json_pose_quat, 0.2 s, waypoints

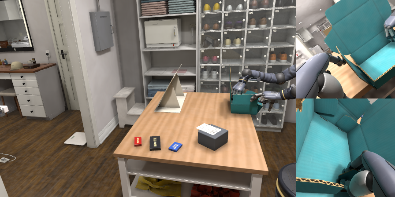R 599 -105 858, 16 8 -98, 39 91 13, 0, tips 13 40 123, 20 52 126, 5 52 124, -13 53 121, -27 53 109. L 481 160 935, 44 -20 -88, -87 17 -47, 96, tips 15 12 123, 23 -102 125, 6 -106 126, -10 -40 66, -21 -39 60. Base. Camera 725 1599 1523, 31 -88 -36, -95 -30 -7
{"right": {"position": [0.599, -0.105, 0.858], "rotation": [0.070, 0.203, 0.975, 0.054], "gripper": 0.000, "thumb": [0.013, 0.040, 0.123], "index": [0.020, 0.052, 0.126], "middle": [0.005, 0.052, 0.124], "ring": [-0.013, 0.053, 0.121], "little": [-0.027, 0.053, 0.109]}, "left": {"position": [0.481, 0.160, 0.935], "rotation": [0.112, -0.604, 0.758, -0.220], "gripper": 0.096, "thumb": [0.015, 0.012, 0.123], "index": [0.023, -0.102, 0.125], "middle": [0.006, -0.106, 0.126], "ring": [-0.010, -0.040, 0.066], "little": [-0.021, -0.039, 0.060]}, "base": [0.000, 0.000, 0.000]}

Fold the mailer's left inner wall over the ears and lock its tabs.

{"right": {"position": [0.599, -0.108, 0.834], "rotation": [0.052, 0.207, 0.976, 0.051], "thumb": [0.019, 0.066, 0.111], "index": [0.020, 0.036, 0.118], "middle": [0.005, 0.046, 0.121], "ring": [-0.012, 0.051, 0.120], "little": [-0.028, 0.051, 0.108]}, "left": {"position": [0.495, 0.133, 0.933], "rotation": [0.115, -0.625, 0.743, -0.212], "thumb": [0.015, 0.013, 0.123], "index": [0.025, -0.109, 0.123], "ring": [-0.010, -0.040, 0.065]}}
